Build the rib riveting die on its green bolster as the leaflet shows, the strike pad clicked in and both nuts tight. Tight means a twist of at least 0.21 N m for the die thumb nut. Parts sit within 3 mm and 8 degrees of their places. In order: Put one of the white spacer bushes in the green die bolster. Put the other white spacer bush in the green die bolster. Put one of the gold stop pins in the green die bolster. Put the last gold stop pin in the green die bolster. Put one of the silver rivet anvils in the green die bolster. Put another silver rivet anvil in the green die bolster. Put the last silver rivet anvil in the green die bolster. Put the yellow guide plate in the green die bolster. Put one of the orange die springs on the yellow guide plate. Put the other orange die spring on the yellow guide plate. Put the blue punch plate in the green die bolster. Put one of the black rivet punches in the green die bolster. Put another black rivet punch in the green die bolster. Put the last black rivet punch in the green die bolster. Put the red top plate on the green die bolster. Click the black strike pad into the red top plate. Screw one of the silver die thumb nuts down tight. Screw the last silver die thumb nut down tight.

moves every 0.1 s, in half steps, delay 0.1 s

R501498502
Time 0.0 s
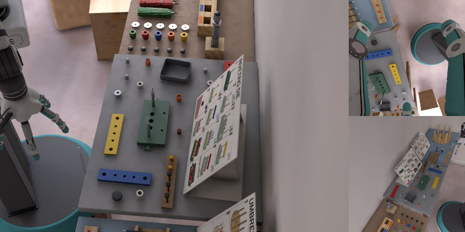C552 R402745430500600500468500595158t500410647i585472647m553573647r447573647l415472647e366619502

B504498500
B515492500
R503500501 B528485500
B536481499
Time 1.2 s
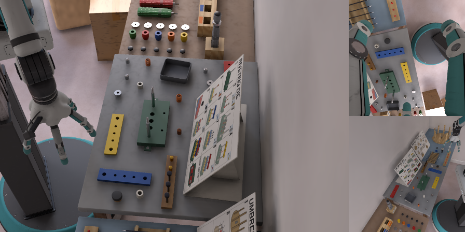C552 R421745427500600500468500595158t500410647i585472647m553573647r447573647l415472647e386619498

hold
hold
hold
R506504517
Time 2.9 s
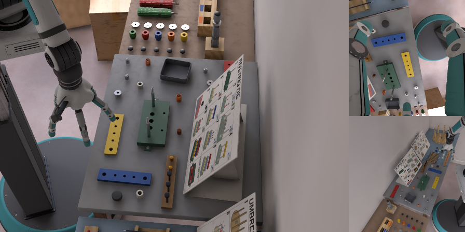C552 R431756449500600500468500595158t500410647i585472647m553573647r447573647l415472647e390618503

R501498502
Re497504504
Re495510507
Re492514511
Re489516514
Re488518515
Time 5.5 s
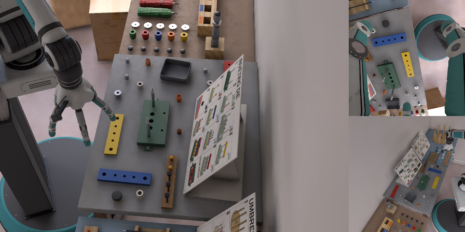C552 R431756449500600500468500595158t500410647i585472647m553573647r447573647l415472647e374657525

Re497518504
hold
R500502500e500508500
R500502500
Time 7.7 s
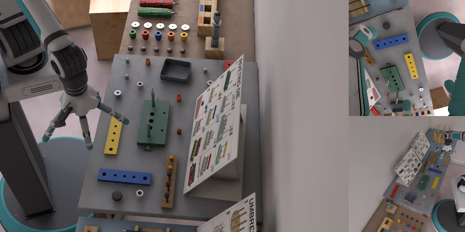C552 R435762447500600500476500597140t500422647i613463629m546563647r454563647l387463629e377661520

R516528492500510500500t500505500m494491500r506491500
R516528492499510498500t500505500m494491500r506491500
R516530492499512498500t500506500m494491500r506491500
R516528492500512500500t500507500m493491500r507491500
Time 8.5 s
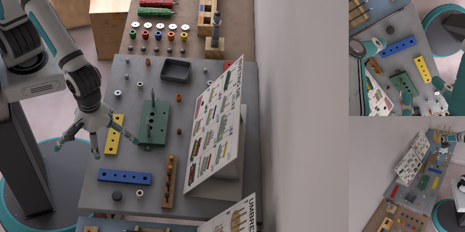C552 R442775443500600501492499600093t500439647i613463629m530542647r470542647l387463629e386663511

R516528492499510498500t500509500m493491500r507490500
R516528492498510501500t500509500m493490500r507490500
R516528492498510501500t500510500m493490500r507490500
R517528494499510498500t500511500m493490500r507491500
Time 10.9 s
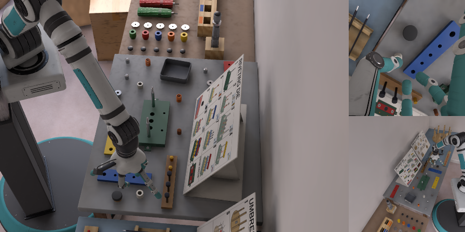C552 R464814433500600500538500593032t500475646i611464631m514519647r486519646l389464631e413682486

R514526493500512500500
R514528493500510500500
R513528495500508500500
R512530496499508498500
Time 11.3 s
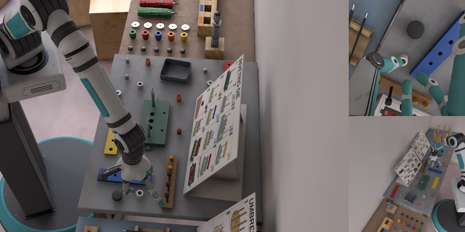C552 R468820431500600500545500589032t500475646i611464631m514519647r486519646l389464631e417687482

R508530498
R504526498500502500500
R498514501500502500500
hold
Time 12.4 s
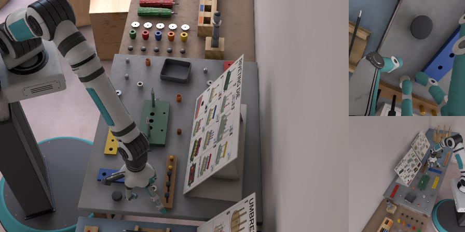C552 R469826430500600500548500588032t500475646i611464631m514519647r486519646l389464631e419690480

hold
hold
R498486501
R498470501
R498452501
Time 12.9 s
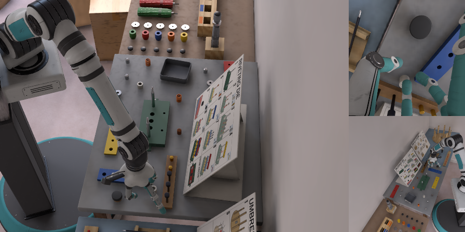C552 R469825430500600500548500588032t500475646i611464631m514519647r486519646l389464631e418689481

R498440501
R498434501
R498438501
R498450501
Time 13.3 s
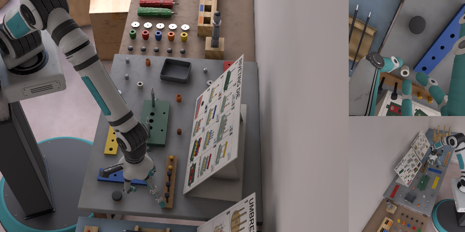C552 R469812430500600500548500588032t500475646i611464631m514519647r486519646l389464631e413683486

R498466501
R499482503
hold
hold
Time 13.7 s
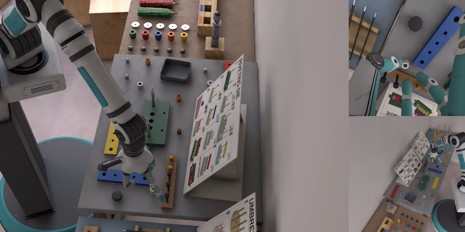C552 R469806431500600500548500588032t500475646i611464631m514519647r486519646l389464631e412681487

hold
R498480501
R498456501
R498428501
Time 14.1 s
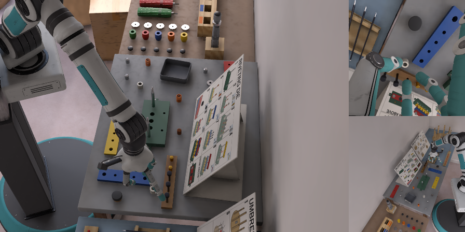C552 R469802430500600500548500588032t500475646i611464631m514519647r486519646l389464631e411679489

R498408501
R497396504500508500500
R497400508500518500500
R499422516500536500500
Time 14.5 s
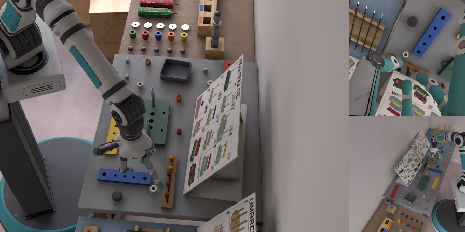C552 R469782431500600500554500584032t500475646i611464631m514519647r486519646l389464631e404673495

R498450523500554500500
R498482528500564500500
R496506529501566502500
R496520524499566503500
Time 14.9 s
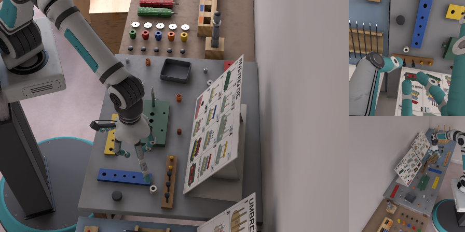C552 R469776436500600499585500553032t500475646i611464631m514519647r486519646l389464631e401670500

R497528521498566501500
R500530518500568500500
R503530514500568500500
R504530509498566501500
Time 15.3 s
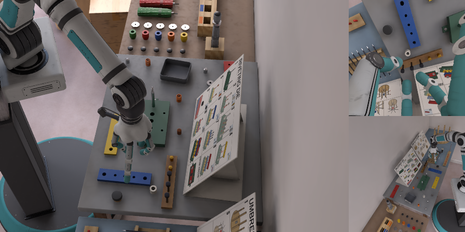C552 R469783440499600499600501505032t500475646i611464631m514519647r486519646l389464631e403671500

R505532506498566501500
R506532504500568500500
R507532501500568500500
R508532498500566500500
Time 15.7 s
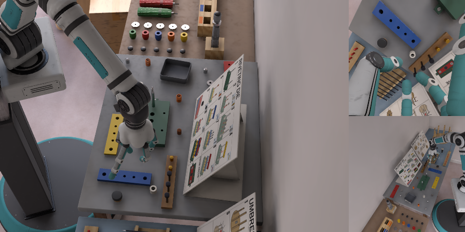C552 R471790441498600499590502456032t500475646i611464631m514519647r486519646l389464631e407673497

R510534497500566500500
R511532495500568500500
R510532493500568500500
R509534491501566502500
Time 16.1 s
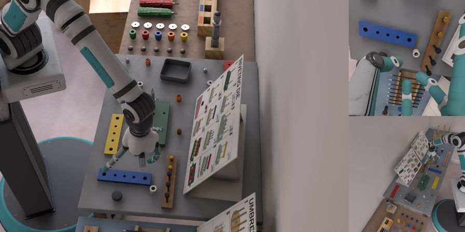C552 R473798440497600501558503418032t500475646i611464631m514519647r486519646l389464631e411677493

R511534490501566502500
R511534490500566500500
R511534490500568500500
R511532490500568500500
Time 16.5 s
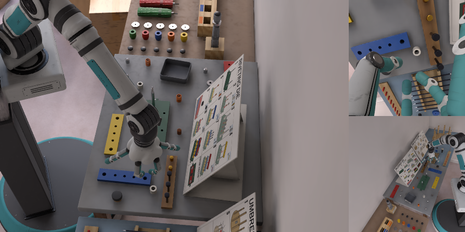C552 R476805437497600503511504401032t500475646i611464631m514519647r486519646l389464631e416682489

R512532492500566500500
R512534492500566500500
R510538493500566500500
R507546492500556500500
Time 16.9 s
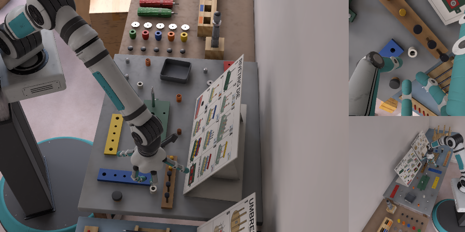C552 R479813435498600505462504408032t500475646i611464631m514519647r486519646l389464631e420688485

R504554496500544500500
R502550499500526500500
R502538499499510498500
R498520501
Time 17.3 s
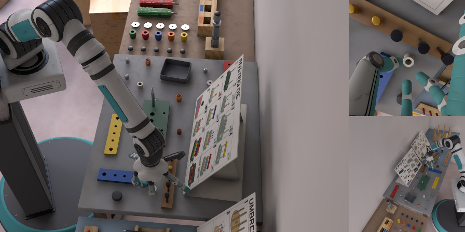C552 R480824434499600506443504418032t500475646i611464631m514519647r486519646l389464631e423694481

hold
R498498501
hold
R498500501
R498510501
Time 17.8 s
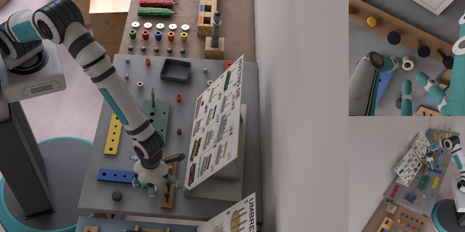C552 R480825434500600505443504418032t500475646i611464631m514519647r486519646l389464631e424694481

R501522502
R501528502
R501526502
R498514501
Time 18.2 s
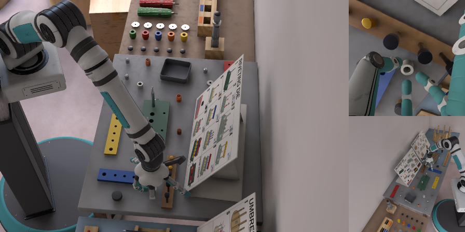C552 R480830434500600505443504418032t500475646i611464631m514519647r486519646l389464631e426697479

hold
R498498501
Rt500501500m499499500r501499500
Rt500505500m497496500r503496500
hold
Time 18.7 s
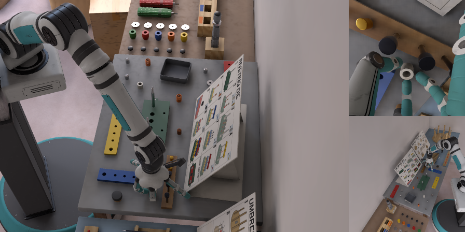C552 R480832434500600505443504418031t500476646i611464631m514519647r486519647l389464631e426698479

Rt500505500m497496500r503496500
Rt500505500m497496500r503496500
Rt500504500m497496500r503496500
Rt500499500m497495500r500499500
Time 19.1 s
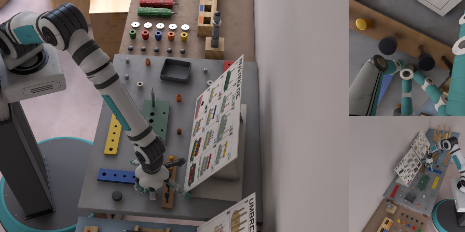C552 R480832434500600505443504418020t500482647i611464631m511515647r489515647l389464631e426698479

Rt500503498m498497498r502497498
Rt500510495i499500501m496494495r505493495l501500501
Rt500514493i496501504m495493494r507491494l504501504
Ri493502506m495492495l507502506
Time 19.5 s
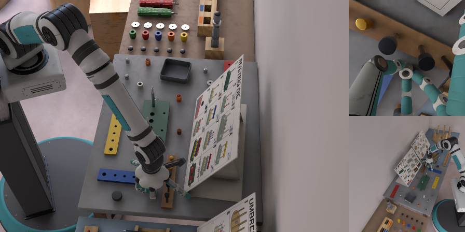C552 R480832434500600505443504418017t500482646i610464632m509513646r490513646l390464632e426698479

Ri493502506m494491495l507502506
Rt500512493i494502505r506491494l506502505
Ri495502503m494491494r506490494l505502503
R498496501t500513493
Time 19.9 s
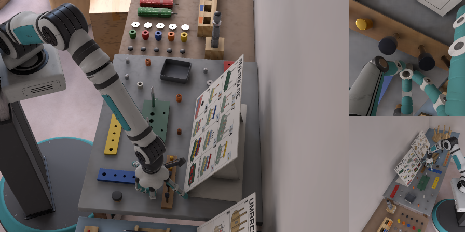C552 R480832434500600505443504418017t500483646i603467638m509513646r491513646l397467638e426698479

R498482501m494490494
R498464505
R495452525i503499498m494490494l497499498
R492448547
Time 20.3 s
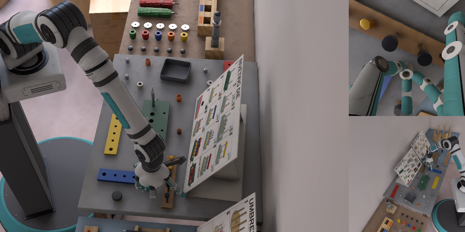C552 R480827435500600505443504418017t500483646i596469643m509513646r490513646l404469643e424693482

R490444570
R489442586
R487442594
R488442596
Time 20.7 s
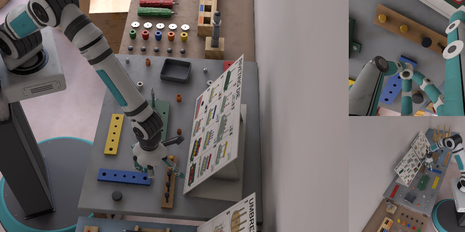C552 R479815451500600505443504418017t500483646i597469642m509513646r490513646l403469642e418681494

R488442596
R488442596
R487444594
R487448589
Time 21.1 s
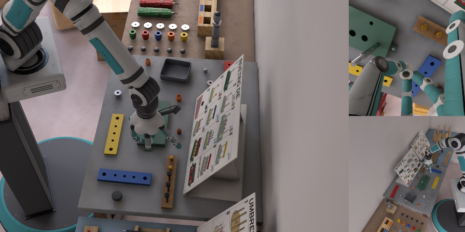C552 R476803471500600505443504418017t500483646i597469642m509513646r490513646l403469642e409671507

R490458574
R492470555
R495494534
R497512517
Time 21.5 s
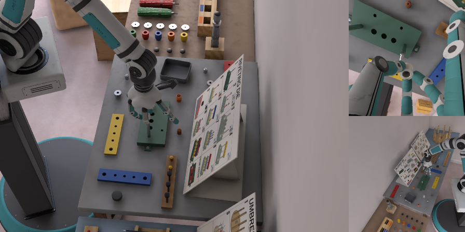C552 R474795486500600505443504418017t500483646i597469642m509513646r490513646l403469642e403667514

R498512505m495490494r505489494
hold
hold
hold
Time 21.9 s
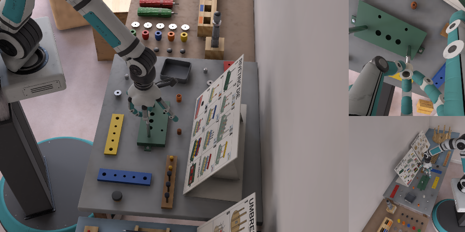C552 R474798487500600505443504418017t500483646i597469642m509513646r490513646l403469642e404668514

hold
hold
R499500498
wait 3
R502502499
R504506500
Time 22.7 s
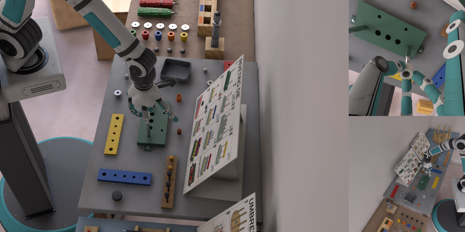C552 R474798487500600505443504418017t500483646i597469642m509513646r490513646l403468642e404668513

R503514501
R500524500
R497532499
R497536499
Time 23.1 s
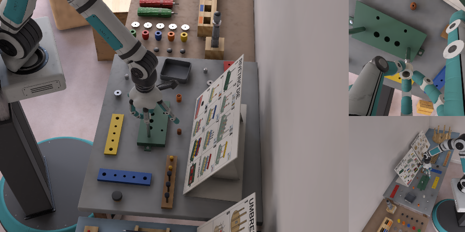C552 R475802487500600505443504418017t500483646i597468642m509513646r490513646l402468642e408670512

R497530499t500514492r506490494
R498520501
R498508501
hold
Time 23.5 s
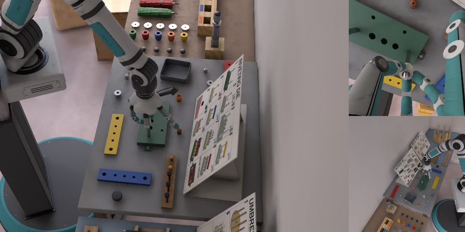C552 R475808487500600505443504418017t500483646i598468642m509513646r490513646l402468642e411671511

hold
hold
R499514498
R499532498
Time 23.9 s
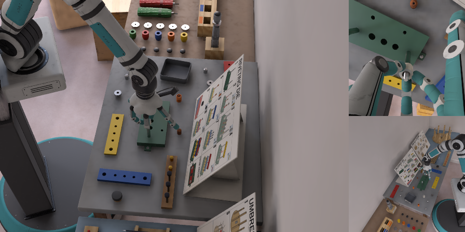C552 R475809487500600505443504418017t500483646i598468642m509513646r490513646l402468642e411672510

R498548501
R498554501
R498556501
R499552498
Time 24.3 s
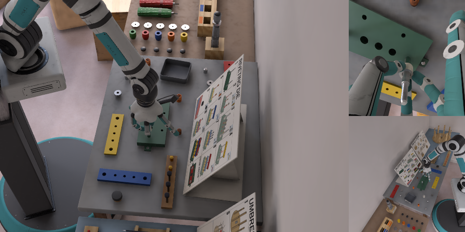C552 R475821487499600505443504418017t500483646i598468642m509513646r490513646l402468642e419677507

R497540499
R498526501
R498512501m496489494
hold
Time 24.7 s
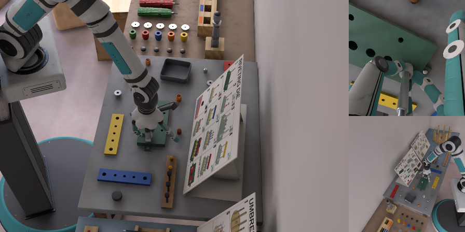C552 R475827487499600505443504418017t500483646i598468642m509513646r490513646l402468642e423680506

hold
Rt500507496i501500499m498495497r503495497l499500499
Rt500501500i501500500m499500500r500500501l499500500
Rt500499500m500501500r499500500
Rr499501500
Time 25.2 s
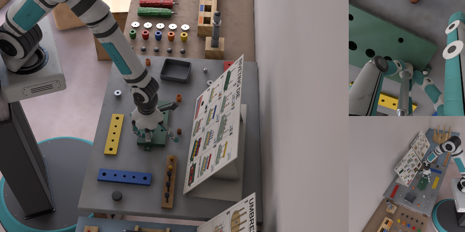C552 R475827487500600505443504418019t500482647i597469642m510514646r490514647l403469642e423680506

Rt500499499m501501499
Rm501501500r499501500
Rt500495500m504505500r497504500
Rt500493500i508497494m504505500r496505500l492497494
Rt500495500i510496492l490496492
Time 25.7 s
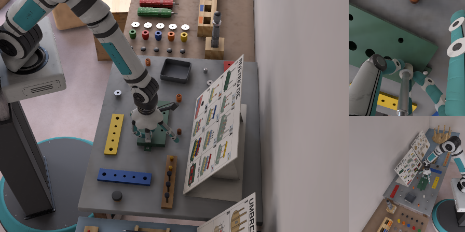C552 R475827487500600505443504418026t500478646i598468641m512517646r488516647l402468641e423680506

Rt500499500i511496491l489496491
Ri508497493m501501501l492497493
R498496501i505498495r500501500l495498495
R498486501i503499497l497499497
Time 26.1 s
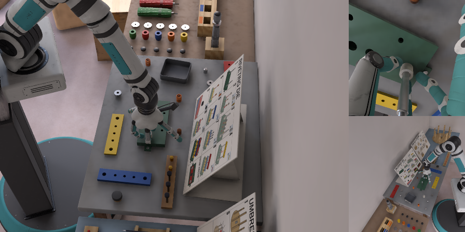C552 R475827487500600505443504418033t500475646i610464632m514520646r485520647l390464632e423680506

R497468499498500501500
R497442499497500499500
R498416501496500500500i501500499l499500499
R498402501496500500500
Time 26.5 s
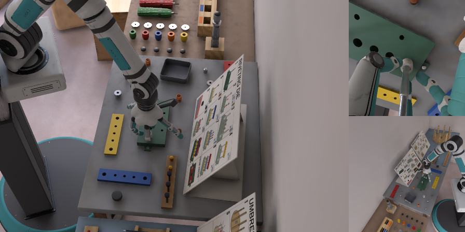C552 R475818487500600504443503418033t500475646i612463630m515520647r485520647l388463630e415674509

R498398501496500500500
R497414508496500500500
R495442521
R490472547498502501500
